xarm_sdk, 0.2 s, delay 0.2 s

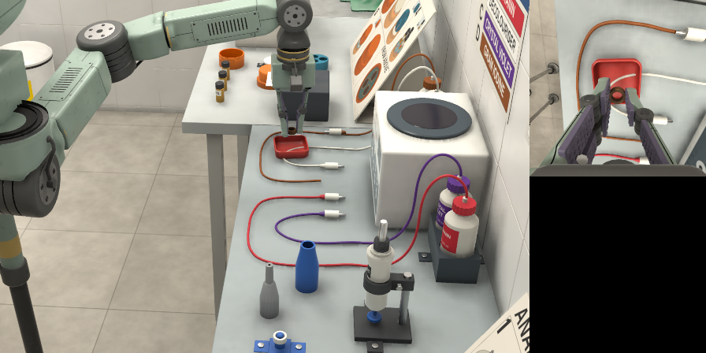R 603 457 66, 0 0 -100, 98 21 0, 18. Base. Camera 769 -941 824, -13 84 -53, 99 16 0
arm.set_servo_cartesian([602.7, 456.9, 65.9, 179.8, 0.2, 102.1])
arm.set_gripper_position(125)
base.move(0.0, 0.0, 0.0)

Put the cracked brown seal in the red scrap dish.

arm.set_servo_cartesian([601.2, 457.5, 24.5, 179.8, 0.2, 102.2])
arm.set_gripper_position(59)
base.move(-0.1, -0.1, 0.0)
